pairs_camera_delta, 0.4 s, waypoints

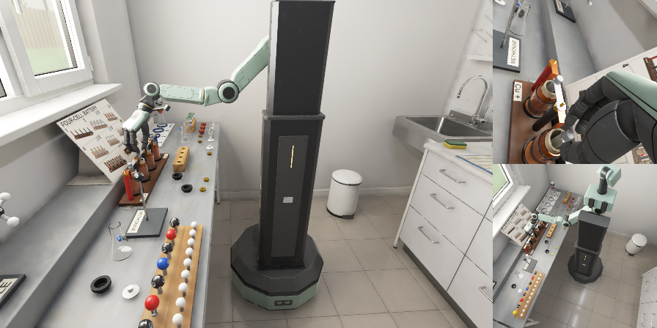R -481 -74 1172, -4 90 44, -51 36 -78, 22, tips 19 35 149, 31 76 150, 8 76 150, -13 48 79. Base. Camera 627, 1 -90 -44

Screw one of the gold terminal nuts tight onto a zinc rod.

position x=+45 y=-39 z=+43 rotation rx=-0.4 ry=+3.9 rz=+1.8 grip=+19 thumb thumb_x=+0 thumb_y=-9 thumb_z=+0 index index_x=+0 index_y=+11 index_z=+0 middle middle_x=+0 middle_y=+11 middle_z=+0 ring ring_x=+0 ring_y=+0 ring_z=+1 | base forward=+0 left=+0 turn_left=+0.0
